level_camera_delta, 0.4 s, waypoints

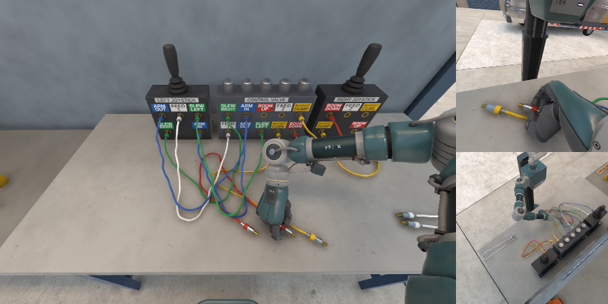R 158 513 177, 38 88 -28, -60 1 -80, 2, tips 17 35 107, 18 59 109, 7 44 68, -10 40 60, -21 40 54. Base. Head 0 47. Camera 516, 0 73 68, 100 0 0

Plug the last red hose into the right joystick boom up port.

R510468504500500500498t502514492i503484490m500500495r500501497l500501497 B500500500 E498499
